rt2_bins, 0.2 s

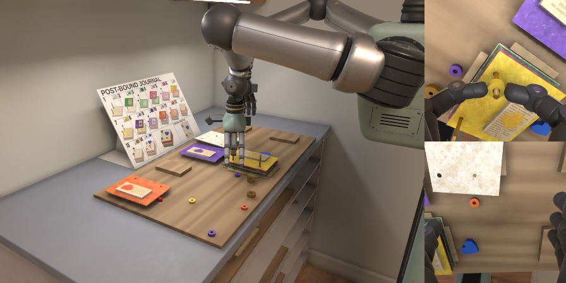R 579 -184 992, 0 0 -100, 2 -100 0, 122, tips 0 -71 145, 23 69 147, 0 69 147, -23 69 146. L 501 39 929, 0 1 -100, 49 -87 -1, 15, tips 0 18 129, 23 -93 137, 0 -15 130, -23 -90 138. Base. Camera 49 948 1373, 47 -80 -37, -86 -51 1

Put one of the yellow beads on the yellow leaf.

0 128 128 128 128 128 128 10 128 128 128 128 128 128 128 128 128 128 128 128 128 128 115 128 128 128 254 128 128 128 128 128 128 128 128 128 128 128 128 128 128 128
